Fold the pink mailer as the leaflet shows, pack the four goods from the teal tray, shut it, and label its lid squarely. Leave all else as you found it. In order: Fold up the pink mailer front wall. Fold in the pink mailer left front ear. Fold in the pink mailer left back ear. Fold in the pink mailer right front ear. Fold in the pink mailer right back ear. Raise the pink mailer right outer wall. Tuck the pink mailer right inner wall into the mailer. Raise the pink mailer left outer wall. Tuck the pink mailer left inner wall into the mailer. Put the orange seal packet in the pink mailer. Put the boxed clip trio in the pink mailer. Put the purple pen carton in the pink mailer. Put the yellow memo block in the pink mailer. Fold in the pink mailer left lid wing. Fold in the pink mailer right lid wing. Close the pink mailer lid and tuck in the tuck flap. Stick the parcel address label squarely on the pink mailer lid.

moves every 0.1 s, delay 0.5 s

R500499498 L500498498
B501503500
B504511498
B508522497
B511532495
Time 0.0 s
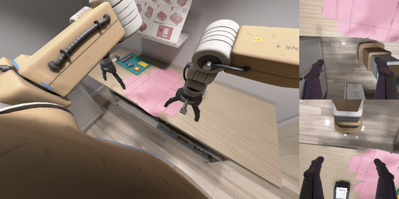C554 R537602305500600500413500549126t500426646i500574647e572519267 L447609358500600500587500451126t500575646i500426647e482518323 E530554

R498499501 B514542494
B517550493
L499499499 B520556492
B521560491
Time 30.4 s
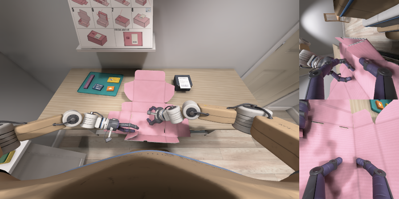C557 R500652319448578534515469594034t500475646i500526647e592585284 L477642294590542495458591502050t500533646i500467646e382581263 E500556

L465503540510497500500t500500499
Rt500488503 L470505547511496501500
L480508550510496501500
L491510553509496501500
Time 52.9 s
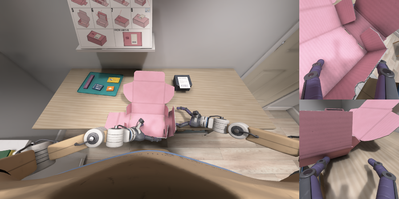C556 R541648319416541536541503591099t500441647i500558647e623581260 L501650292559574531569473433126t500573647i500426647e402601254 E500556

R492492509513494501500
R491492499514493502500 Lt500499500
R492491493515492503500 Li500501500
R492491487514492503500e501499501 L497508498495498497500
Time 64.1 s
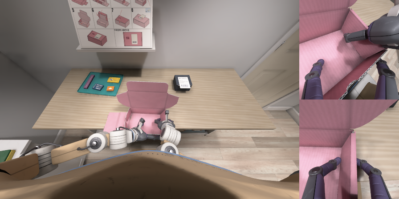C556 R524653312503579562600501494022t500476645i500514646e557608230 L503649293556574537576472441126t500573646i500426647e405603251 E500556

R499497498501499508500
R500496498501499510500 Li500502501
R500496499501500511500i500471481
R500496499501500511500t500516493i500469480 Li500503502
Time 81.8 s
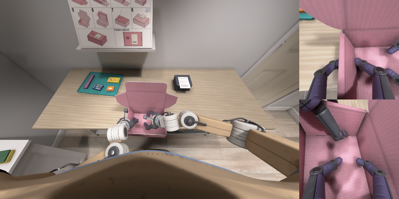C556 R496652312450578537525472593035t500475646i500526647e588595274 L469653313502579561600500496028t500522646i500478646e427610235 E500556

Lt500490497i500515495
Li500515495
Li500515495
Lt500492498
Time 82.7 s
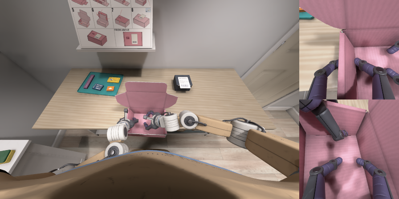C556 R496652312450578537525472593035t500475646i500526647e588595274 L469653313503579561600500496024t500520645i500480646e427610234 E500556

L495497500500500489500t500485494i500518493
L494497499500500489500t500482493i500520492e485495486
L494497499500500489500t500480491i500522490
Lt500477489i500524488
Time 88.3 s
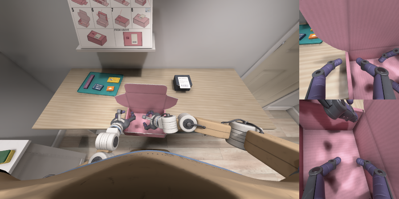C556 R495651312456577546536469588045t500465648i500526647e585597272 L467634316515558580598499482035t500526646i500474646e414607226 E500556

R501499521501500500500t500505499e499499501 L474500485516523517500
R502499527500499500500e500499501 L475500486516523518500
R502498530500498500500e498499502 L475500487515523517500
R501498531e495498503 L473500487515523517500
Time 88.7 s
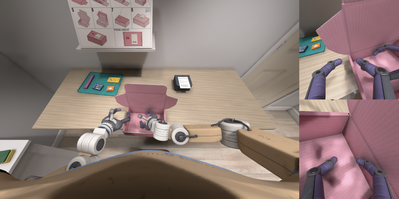C556 R493650317468571562558462573041t500468647i500526647e578595276 L460628310527551582588521457035t500526646i500474646e392598226 E500556

R501498531e493497505 L473500487516523517500
R501498530500499501500e492496506 L473499486516523518500
R501499525e493495506 L474499486516523517500
R501499519500499500500 L476499488515521516500
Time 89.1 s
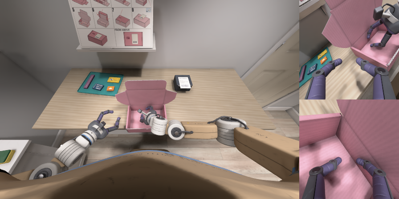C556 R493650327468571563557462573036t500473646i500526646e577595277 L450628305541542581564549441035t500526646i500474646e371578228 E500556

R501498512500499500500 L485499493509513510500
R501497505 L496499497503505504500
R503491494500499500500
R505483484501498500500
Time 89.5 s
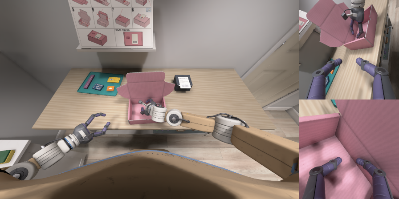C557 R493650340466571562556462574036t500473646i500526646e574593279 L439628299557538573527575440035t500526646i500474646e363560231 E500556

R508472481503495501500
R511463484505492501500e528496500
R513457486506491501500e530493502
R516458487507490501500e531492500
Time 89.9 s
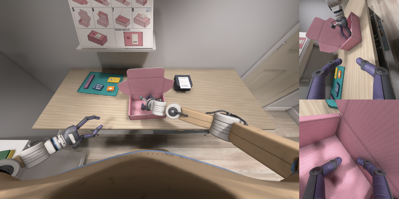C557 R493650344466571561555462574036t500473646i500526646e574593280 L433628296564538567507584446035t500526646i500474646e362556232 E500556

R531474487509491498500e542489494
R547490485512491496500e554486487
R554499484514491496500e557485479
R556500483514491496500e554485471
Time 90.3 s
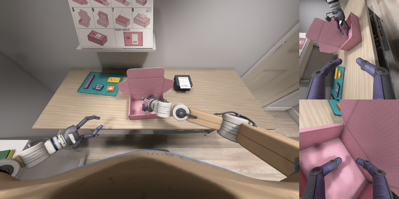C557 R497634337458567562548458577036t500473646i500526646e586591280 L433628296564538567507584446035t500526646i500474646e361556232 E500556

R555500484514492496500e548484467
R555500484515492495500e544481464
R556500485515492495500e540477464
R557501485515492496500e536473466
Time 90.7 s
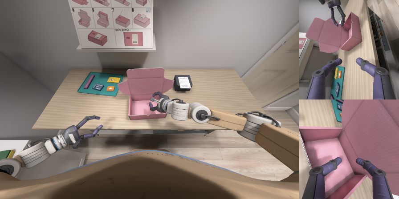C557 R514627331452558566535444575036t500473646i500526646e607586274 L433628296564538567507584446035t500526646i500474646e361556232 E500556

R556501485514492496500
R553500486514492495500
R533500490509495497500
R511500496
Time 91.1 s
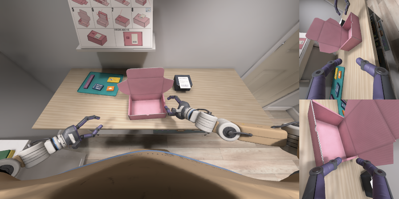C556 R534627326448549570524429567036t500473646i500526646e626577260 L433628297564538567507584446035t500526646i500474646e361556232 E500556

hold
hold
hold
hold
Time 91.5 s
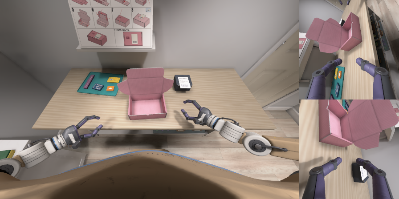C556 R556628320443539572511416554036t500473646i500526646e636567249 L433628297564538567507584446035t500526646i500474646e361556232 E500556

R501499498 L500498498
hold
hold
hold
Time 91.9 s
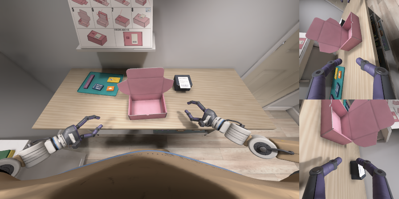C556 R557628320443538573512416553036t500473646i500526646e636567249 L433628297564538567507584446035t500526646i500474646e361556232 E500556

B503504495
B511513481
B521524463
L496501502 B528531452
B530533450
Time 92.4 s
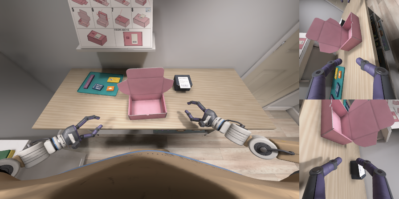C556 R557628320443538573512416553036t500473646i500526646e636567249 L433628297564538567507584446035t500526646i500474646e361555232 E500556

B524527458
B513515477
hold
hold
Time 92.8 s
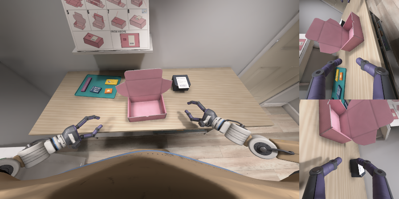C556 R557628320443537573512416553036t500473646i500526646e635567250 L432628297564538567507584446035t500526646i500474646e360555233 E500556

hold
hold
hold
hold
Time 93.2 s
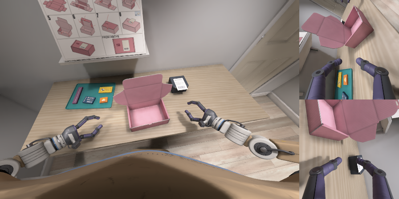C557 R558628319443538573511416553036t500473646i500526646e638566247 L434628296564538567507584446035t500526646i500474646e362555231 E500556

hold
hold
hold
L499500502500501502500t500502500i500499500
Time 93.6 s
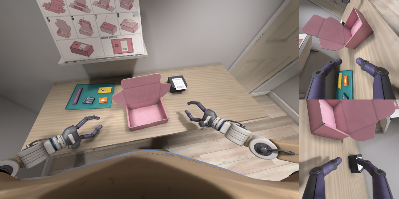C556 R557628320443538573512416553036t500473646i500526646e636567249 L433628297564538567507584446035t500526646i500474646e361555232 E500556

L495503517502504514500t500514500i500487500
L490506532503508527500t500517500i500484500
L488508539504510533500t500513500i500486500
L487508540504510535500
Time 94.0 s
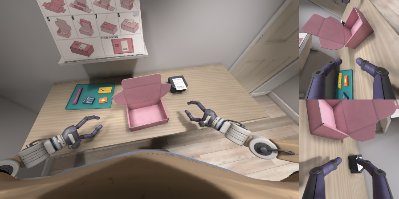C556 R557628320443538573512416553036t500473646i500526646e636567249 L433628296564538567507584446035t500526646i500474646e361555232 E500556

L487508539504510536500
L488508537504509535500
L489508536504509535500
L489508536503510535500
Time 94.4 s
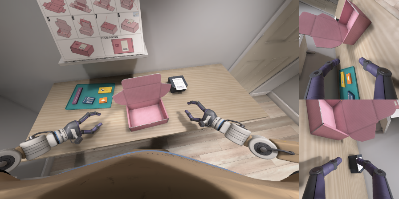C556 R557628320443538573512416553036t500473646i500526646e636567249 L429631308555555563475583450064t500541646i500461647e361554236 E500556

L490508534503509534500
L490508533504509535500
L491509531504509535500
L492508529503509533500e524515531
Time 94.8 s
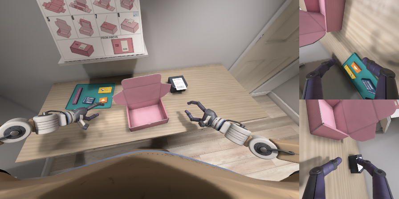C556 R557628320443538573512416553036t500473646i500526646e636567249 L424635323533572561434564461068t500542646i500458646e364563245 E500556

L495505516502505520500
L498501505501501508500
hold
hold
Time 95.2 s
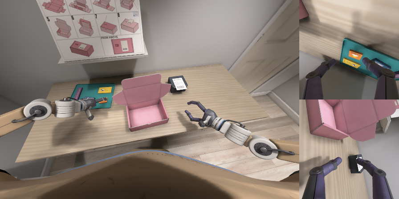C557 R557628320443538573512416553036t500473646i500526646e636567248 L418639339503578563406523475068t500543646i500458646e374573259 E500556

hold
hold
L500500499
L500500499
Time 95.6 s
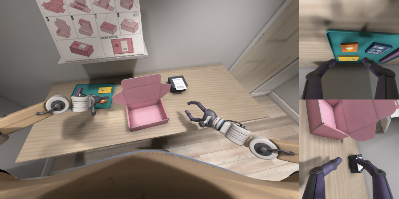C557 R557628319443538573512416553036t500473646i500526646e636567248 L415641345487575564402499482068t500543646i500458646e377575264 E500556

L500500499
hold
hold
hold
L498506503
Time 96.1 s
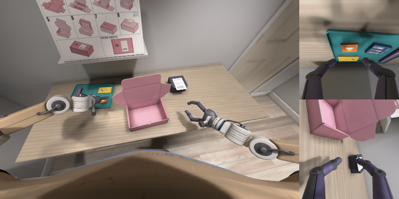C557 R557628319443538573512416553036t500473646i500526646e636567248 L416642345488576564402500481068t500543646i500458646e377575264 E500556

L496514507
L496517509500501500500
L496517509
L497514506
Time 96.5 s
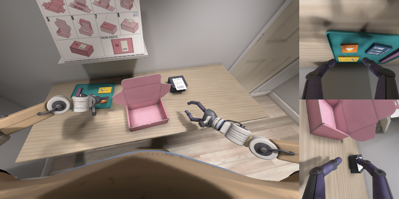C557 R557628319443538573512416553036t500473646i500526646e636567248 L416642345488576564402500481068t500543646i500458646e378575264 E500556

L498511502
L500510499
L500509499
L500504499
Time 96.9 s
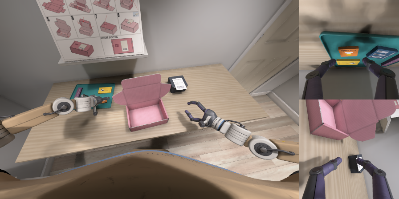C557 R557628319443538573512416553036t500473646i500526646e636567248 L414650349488576564402500482068t500543646i500458646e380577265 E500556

hold
L499501498500500500500
hold
Li500499501
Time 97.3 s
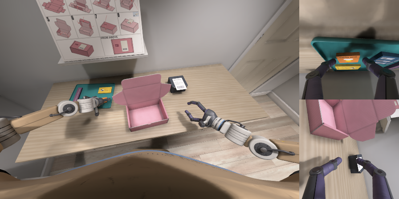C557 R557628319443538573512416553036t500473646i500526646e636567248 L414654350488575565402500482068t500543646i500458646e382579266 E500556

Lt500494500i500506501
Lt500488500i500512500
Lt500488500
Lt500490500i500512500
Lt500497499i500504499
Lt500494498i500508498
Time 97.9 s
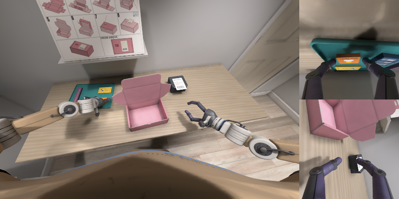C557 R557628320443538573512416553036t500473646i500526646e636567248 L414654350489575565402500482067t500542646i500459647e382579266 E500556

Lt500492498i500511498
hold
Lt500492499i500512498
Lt500492499
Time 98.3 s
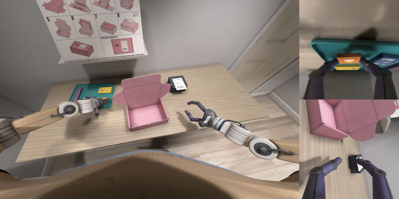C556 R557628320443538573512416553036t500473646i500526646e636567249 L414654350488575565402500482052t500534646i500466647e382579266 E500556

L499500498
L499494499
L499487499
L499476499
L500471499
L500479499
hold
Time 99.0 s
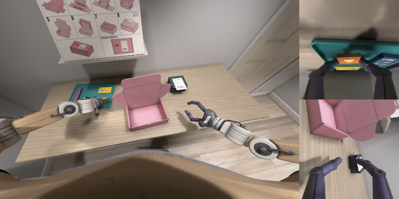C557 R557628320443538573512416553036t500473646i500526646e636567248 L414653350488575565402500482050t500533646i500467646e381579265 E500556

hold
hold
hold
hold
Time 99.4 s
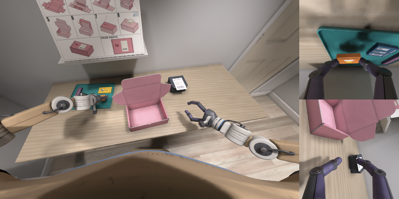C557 R557628319443538573512416553036t500473646i500526646e636567248 L414644350488575565402500482050t500533646i500467646e379576265 E500556

hold
L500498499
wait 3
L508492476500512500500
L516486452500524500500
L519483442500528500500
L520483442500529500500
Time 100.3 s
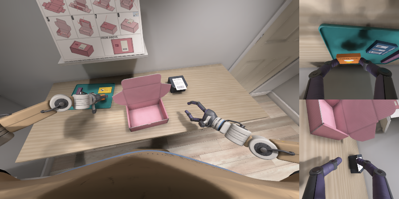C557 R557628319443538573512416553036t500473646i500526646e636567248 L414644350488576565402500482050t500533646i500467646e379576265 E500556

L521483441500531499500
L523483442500533499500
L531485450500533499500
L541486459500533500500
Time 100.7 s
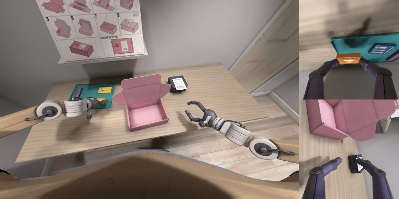C557 R557628319443538573512416553036t500473646i500526646e636567248 L421638331509576565401499514050t500533646i500467646e370568255 E500556

L549490478500527500500
L555495495500520499500e516525531
L558498506500516499500
L559499512499514500500
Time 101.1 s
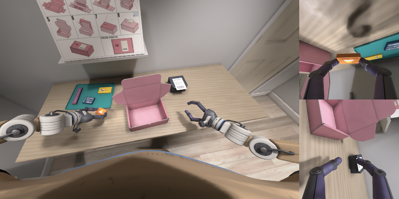C556 R557628320443538573512416553036t500473646i500526646e636567249 L434632309538575554418500558050t500533646i500467646e362556245 E500556

L557499515499513500500
L556499516500513500500
L556499515500513500500
L556499515500513500500
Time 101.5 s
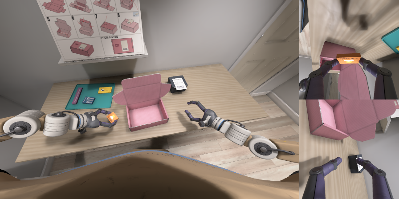C556 R557627320443538573512416553036t500473646i500526646e636567249 L454630307551575542436500577050t500533646i500467646e368565255 E500556

L555499515500512500500
L555500515501512500500
L553504515501512500500
L546510513500510500500
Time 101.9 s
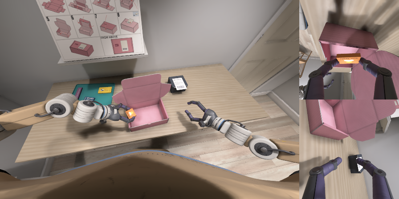C557 R557627319443538573512416553036t500473646i500526646e636567248 L482631315559575529455500589050t500533646i500467646e385575275 E500556

L528521507500506500500
L509531502
L499538499
L497537499
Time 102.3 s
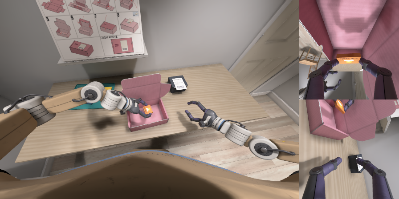C557 R557627319443538573512416553036t500473646i500526646e636567248 L506633321563575518472500596050t500533646i500467646e407577288 E500556

L498525499
L499514499
L499508499
L498507499
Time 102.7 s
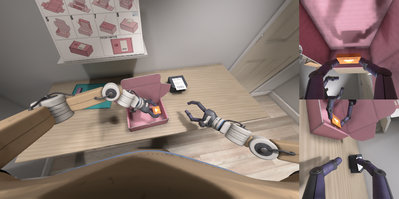C557 R557627319443538573512416553036t500473646i500526646e636567248 L511646323564576516475501597050t500533646i500467646e417581288 E500556

hold
L499500499
hold
hold
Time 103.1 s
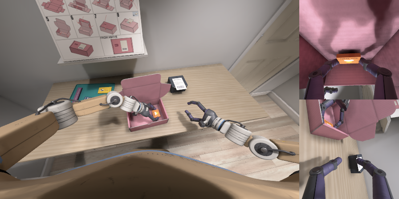C557 R557627319443538573512416553036t500473646i500526646e636567248 L511653323564576516475500597050t500533646i500467646e419584286 E500556

hold
hold
L498500499
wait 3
Lt500496499i500506499
Lt500501500i500501500
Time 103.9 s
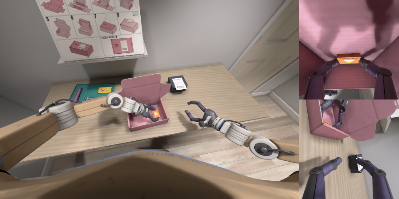C557 R557627319443538573512416553036t500473646i500526646e636567248 L511654323564575516475500597050t500533646i500467646e419585286 E500556

Lt500502500i500498500
Lt500504500i500496500
Lt500511500i500489500
Lt500517500i500484500
Lt500517500i500482500
Lt500512500i500485500
L499499498t500501500i500489500
Lt500496500
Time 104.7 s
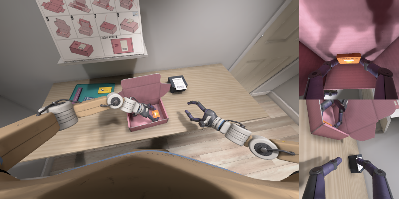C557 R557627319443538573512416553036t500473646i500526646e636567248 L511654323564575516475500597057t500537646i500463646e419585286 E500556

Lt500494500
Li500501500
L499497499i500505500
L499493499
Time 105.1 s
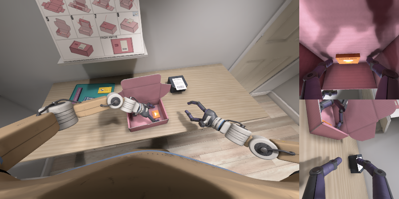C557 R557627319443538573512416553036t500473646i500526646e636567248 L510654323564575516475500597091t500553646i500446646e419585286 E500556

L499483499i500506500
L499470499t500502500i500503500
L499461500t500498500i500508500e493482512
L499458499t500501500i500503500
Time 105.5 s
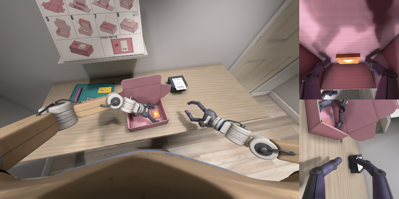C557 R557627319443538573512416553036t500473646i500526646e636567248 L510654323563576516475500597085t500548646i500447646e419585286 E500556

L487462495500498500500t500496500i500508500
L466473489499495500500t500501500i500499500
L448484484499492501500
L437492481498490501500t500501500
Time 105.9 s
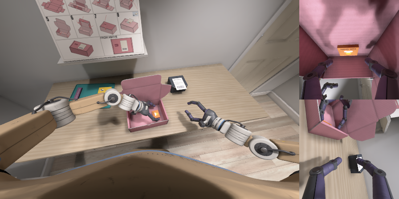C557 R557627319443538573512416553036t500473646i500526646e636567248 L510643323563575517475500597081t500549646i500451646e416580289 E500556

L433496480498488501500
L431499479498488501500
L433499479499489501500
L432499479499489501500
